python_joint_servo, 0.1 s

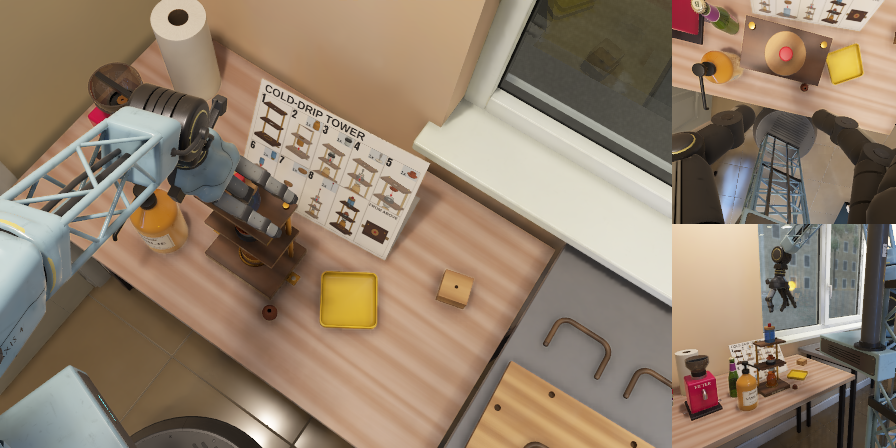R joints -34 7 -1 118 0 46 97, 523 300 518, 14 8 -99, 44 -90 -1, 59, tips 0 -42 176, 30 125 157, 0 40 178, -30 125 157. Torso joints 716. Base. Camera 364 -162 1505, 26 27 -93, 77 -64 3
arm.servo_j([-0.596, 0.123, -0.018, 2.054, -0.008, 0.805, 1.696])
arm.gripper.move(0.059)
arm.move_thumb(0.000, -0.042, 0.176)
arm.move_index(0.030, 0.125, 0.157)
arm.move_middle(0.000, 0.040, 0.178)
arm.move_ring(-0.030, 0.125, 0.157)
torso.move(0.716)
base.move(0.000, 0.000, 0.000)

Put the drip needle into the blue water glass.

finish()
